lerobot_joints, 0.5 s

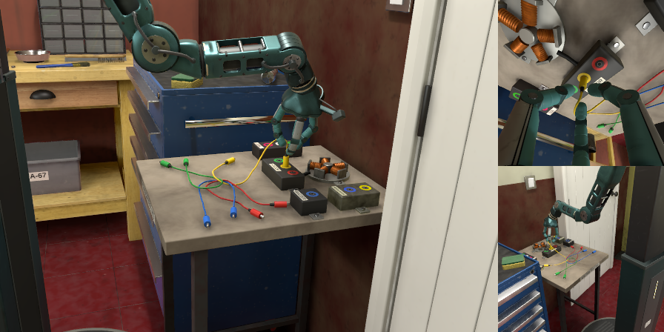R joints -4 23 73 26 -64 162, 543 110 892, -13 23 -96, -92 -40 3, 24, tips 0 -20 152, 18 10 153, -18 10 152. Torso joints 791. Base. Camera 338 -949 1246, 9 93 -36, 100 -9 3
{"j1.pos": -3.8, "j2.pos": 23.0, "j3.pos": 73.0, "j4.pos": 26.2, "j5.pos": -64.4, "j6.pos": 161.6, "grip.pos": 16, "thumb_x.pos": 0.0, "thumb_y.pos": -19.7, "thumb_z.pos": 152.3, "index_x.pos": 17.7, "index_y.pos": 10.2, "index_z.pos": 152.6, "middle_x.pos": -17.7, "middle_y.pos": 10.2, "middle_z.pos": 152.0, "t1.pos": 790.5, "forward.pos": 0.0, "left.pos": 0.0, "turn_left.pos": 0.0}

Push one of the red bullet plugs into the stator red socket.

{"j1.pos": -2.4, "j2.pos": 21.8, "j3.pos": 87.2, "j4.pos": 25.9, "j5.pos": -79.0, "j6.pos": 147.6, "grip.pos": 16, "thumb_x.pos": 0.0, "thumb_y.pos": -19.5, "thumb_z.pos": 152.2, "index_x.pos": 17.2, "index_y.pos": 10.4, "index_z.pos": 152.5, "middle_x.pos": -16.6, "middle_y.pos": 10.2, "middle_z.pos": 152.1, "t1.pos": 790.5, "forward.pos": 0.0, "left.pos": 0.0, "turn_left.pos": 0.0}
